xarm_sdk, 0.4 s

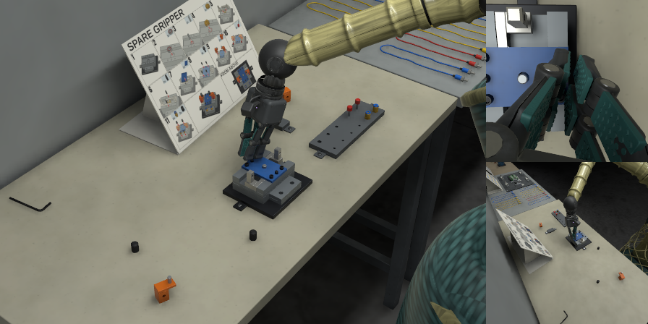R 777 -308 86, 8 28 -96, 97 -23 1, 8. Base. Camera -110 747 1164, 51 -59 -63, -75 -66 0
arm.set_servo_cartesian([777.2, -307.7, 85.8, 179.5, -17.1, 76.7])
arm.set_gripper_position(59)
base.move(0.0, 0.0, 0.0)

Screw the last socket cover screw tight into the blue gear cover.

arm.set_servo_cartesian([786.3, -313.8, 84.3, 180.1, -17.0, 35.7])
arm.set_gripper_position(0)
base.move(-0.1, 0.0, 0.0)
